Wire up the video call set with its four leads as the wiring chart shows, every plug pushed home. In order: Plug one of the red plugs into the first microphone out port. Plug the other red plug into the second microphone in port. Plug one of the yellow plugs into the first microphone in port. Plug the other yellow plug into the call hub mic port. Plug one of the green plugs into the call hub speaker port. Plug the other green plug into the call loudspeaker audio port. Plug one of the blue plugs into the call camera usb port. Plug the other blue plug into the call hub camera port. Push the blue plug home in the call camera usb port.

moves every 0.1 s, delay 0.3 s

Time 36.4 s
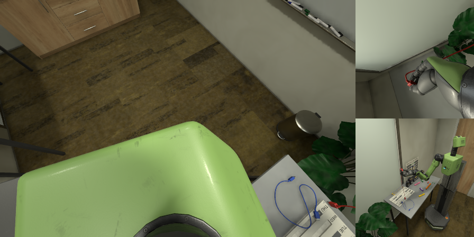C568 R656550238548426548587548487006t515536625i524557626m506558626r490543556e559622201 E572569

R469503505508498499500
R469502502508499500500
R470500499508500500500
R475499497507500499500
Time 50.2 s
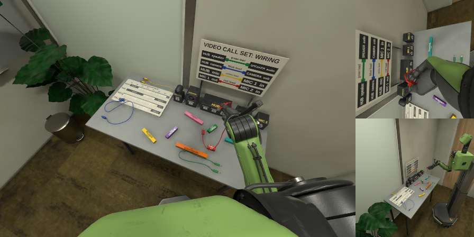C556 R552625349470530591559581493006t515536625i524557626m506558626r490543556e573628250 E491557

R494518496492504504500
R491524494489504505500
R488525493488504505500
R486525492487503505500
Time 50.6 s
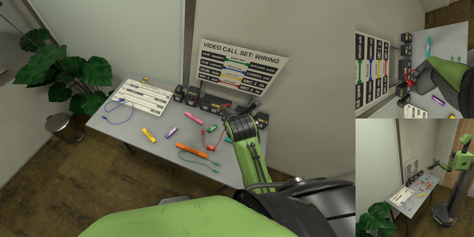C556 R551629348471534589556582486007t515536625i524557626m506558626r490543556e569630250 E491557

R485524491487503505500
R487520492489502504500
R488514493492502504500
R492508495495501502500
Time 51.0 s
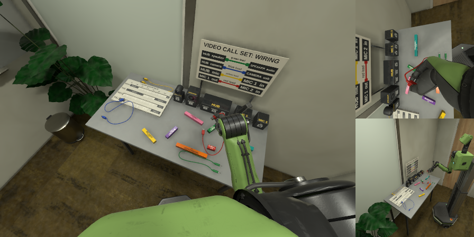C556 R545640344473549583549581468007t515536625i524557626m506558626r490543556e560632251 E491557

hold
R499501500499500500500
R500500500
hold
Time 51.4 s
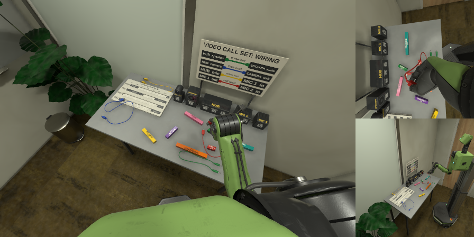C556 R542644342472554579546580461007t515536625i524557626m506558626r490543556e556632251 E491557

B500500497
B500500487
B500500471
B500500456
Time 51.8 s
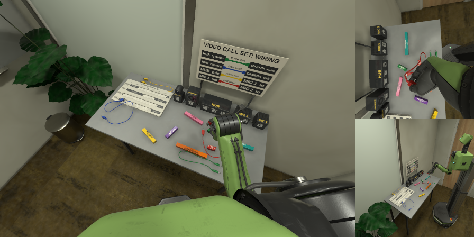C556 R542644342472555579545580461007t515536625i524557626m506558626r490543556e555632252 E491557

B500500444
R501500499 B500500436
B500500431
B500500430
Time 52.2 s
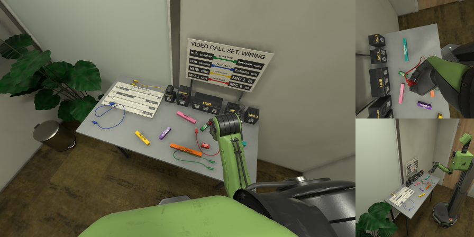C556 R542645342472555579545580461007t515536625i524557626m506558626r490543556e555632252 E491557

B500500432
B500500439
B500500450
B500500463
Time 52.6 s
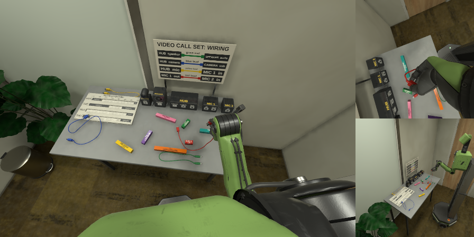C556 R542645342472555579545580461007t515536625i524557626m506558626r490543556e555632251 E491557

B500500478
R499500501
hold
hold
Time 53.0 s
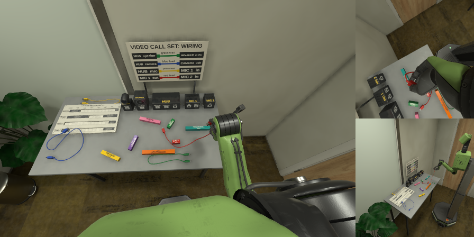C556 R542645342472555579545580461007t515536625i524557626m506558626r490543556e555632252 E491557

hold
hold
R502517487494501500500
R503535477488503500500
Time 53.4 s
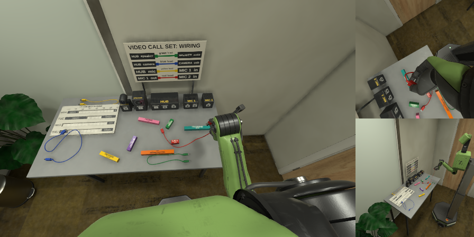C556 R542645342472555579545580461007t515536625i524557626m506558626r490543556e555632251 E491557

R504544481487504500500
R504548491488504499500
R506549502489504499500
R506549511491504499500
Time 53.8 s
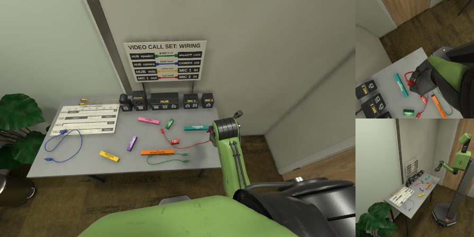C556 R543657336475565572544574449007t515536625i524557626m506558626r490543556e555633247 E491557

R501547518493504500500
R493545521494504502500
R483541523496503504500
R475538524497502505500
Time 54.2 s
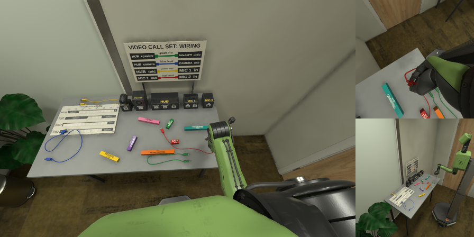C556 R545679339480574564541565437006t515536625i524557626m506558626r490543556e553633253 E491557

R469534521497502506500
R467531517497502506500
R479525509
R492518502
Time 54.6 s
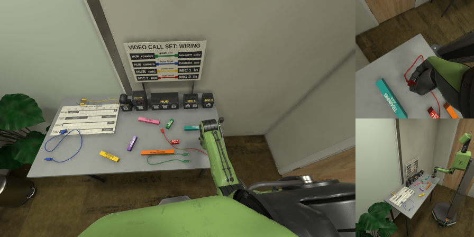C556 R535696349477576560534564431006t515536625i524557626m506558626r490543556e545631266 E491557

R499511499
R500507499
R500506500
R500505500
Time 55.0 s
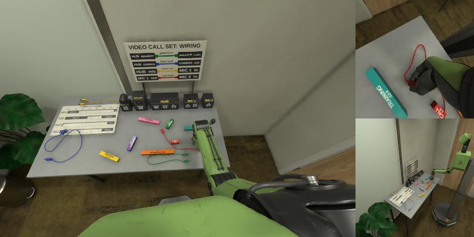C556 R530705351475577559531564430006t515536625i524557626m506558626r490543556e541630272 E491557

hold
Rt502524490i498488495
hold
hold
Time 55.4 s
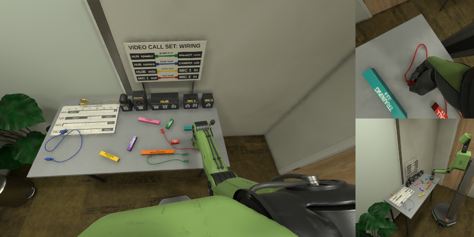C556 R530706351475577559531564430006t515535625i524557626m506556625r490543556e541629273 E491557

Rt502521493i498491497m500493497
R499500500t501509498i499496499m500497499
Rt500499500i500501500m500501500
R500500500t500498500i500502500m500502500
R501500499t500498500i500503500m500503500
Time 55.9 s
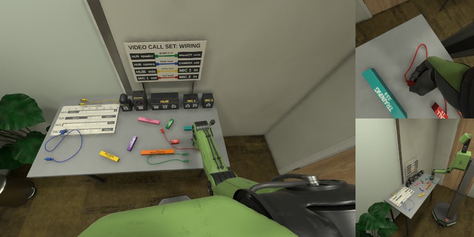C556 R530706351475577559531564430007t515534625i525556626m506556625r490543556e541629273 E491557

R501500497t500497500i500504500m500505500
R502500496t500497499
R503500495m500505501
R503500494t500499500i500501500m499505501
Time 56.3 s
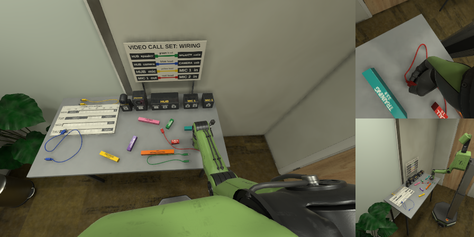C556 R530706351475577559531564430012t515531625i525559626m506557625r490543556e541630272 E491557

R503500494m499506501
R502499495t500501500
R502497496
R502491497500500500500
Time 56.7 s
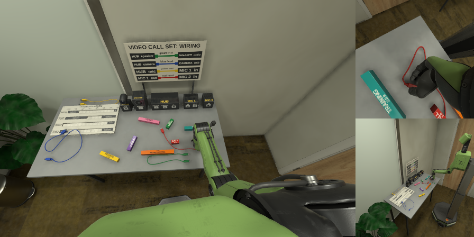C556 R531706349476577559532564430017t515529625i525561626m505559624r490543556e542630269 E491557

R500484498m501502501
R495479498500500501500t500501500i499501500m501498500r500498504
R490479497500500502500r500497506
R492487498t500502500i499500500r500497507
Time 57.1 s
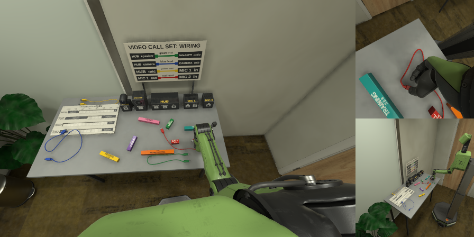C556 R532703347476577559532564430018t515530625i525562626m505564625r490543556e542631266 E491557

Rr500499506
Rr500500504
hold
Rr500500501
